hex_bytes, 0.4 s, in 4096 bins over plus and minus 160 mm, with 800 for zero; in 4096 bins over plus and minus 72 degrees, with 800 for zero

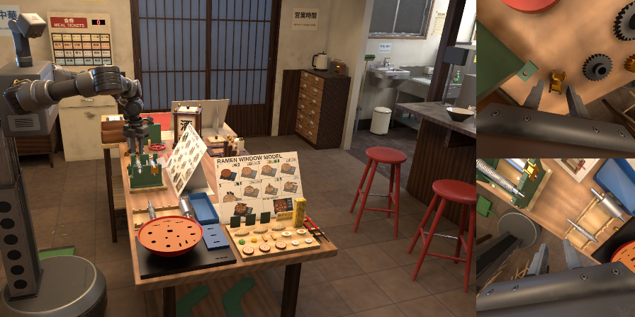R -436 661 1658, 1 100 -1, 92 -1 -39, 30. L -668 919 2412, 0 100 0, -51 0 -86, 44. Base. Camera 941, 2 38 93, 100 -4 0

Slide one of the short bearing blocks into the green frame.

800800800800800800BA17FF7FF802800800800FFF800800800
